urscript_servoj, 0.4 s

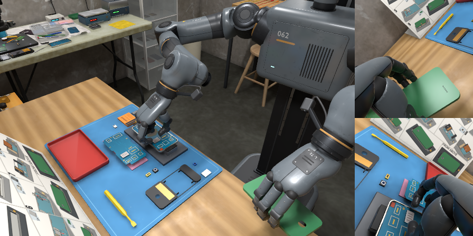R joints 42 67 -47 126 42 -86 79, 558 -209 843, -4 1 -100, 96 -28 -4, 12, tips 17 26 108, 26 66 109, 6 44 74, -13 40 66. L joints 61 76 -50 105 -102 63 -155, 570 164 911, -1 1 -100, -94 34 1, 67, tips 17 -6 124, 27 -90 125, 6 -90 125, -16 -90 121. Torso joints 521. Camera 933 226 1355, -58 -54 -61, -67 74 -1
servoj([0.7272, 1.1779, -0.8222, 2.1989, 0.7297, -1.4976, 1.3727]) # right
rq_move(223) # right
set_thumb([0.017, 0.026, 0.108]) # right
set_index([0.026, 0.066, 0.109]) # right
set_middle([0.006, 0.044, 0.074]) # right
set_ring([-0.013, 0.040, 0.066]) # right
servoj([1.0655, 1.3258, -0.8674, 1.8299, -1.7843, 1.0987, -2.7097]) # left
rq_move(76) # left
set_thumb([0.017, -0.006, 0.124]) # left
set_index([0.027, -0.090, 0.125]) # left
set_middle([0.006, -0.090, 0.125]) # left
set_ring([-0.016, -0.090, 0.121]) # left
set_torso([0.521])

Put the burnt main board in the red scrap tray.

servoj([0.7102, 1.1694, -0.8385, 2.1887, 0.7019, -1.4790, 1.3769]) # right
servoj([1.0655, 1.3253, -0.8675, 1.8290, -1.7842, 1.0987, -2.7103]) # left
rq_move(117) # left
set_thumb([0.017, -0.019, 0.123]) # left
set_index([0.029, -0.083, 0.125]) # left
set_middle([0.005, -0.085, 0.124]) # left
set_ring([-0.019, -0.089, 0.121]) # left
